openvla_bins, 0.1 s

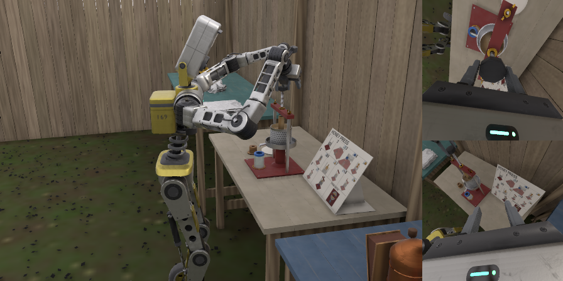R 326 -227 1697, 39 40 83, 87 14 -48, 52. L 381 -279 2232, 4 95 32, 95 -13 28, 55. Base. Camera 946, -3 -94 -33

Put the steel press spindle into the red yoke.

128 128 128 128 128 128 121 128 130 129 129 128 128 104 128 128 128
